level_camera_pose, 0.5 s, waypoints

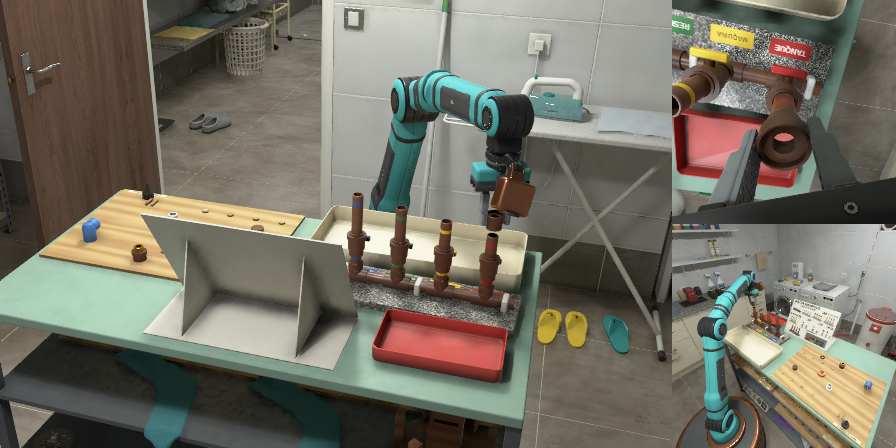R 344 713 1427, 0 100 0, 99 0 11, 39. Base. Camera 1811, 1 46 89, 100 -2 0
R586678607500600500599500511039 B500500500

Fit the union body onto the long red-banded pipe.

R586684607500600500599500511029
